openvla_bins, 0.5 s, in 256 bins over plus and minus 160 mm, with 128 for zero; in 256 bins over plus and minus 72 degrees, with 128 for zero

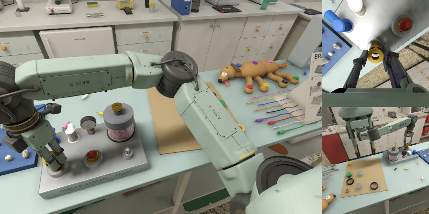R -301 139 481, -5 72 69, 92 30 -25, 38. Base. Camera 558, 5 -72 -69

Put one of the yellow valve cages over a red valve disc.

128 133 132 128 128 128 79 128 128 128
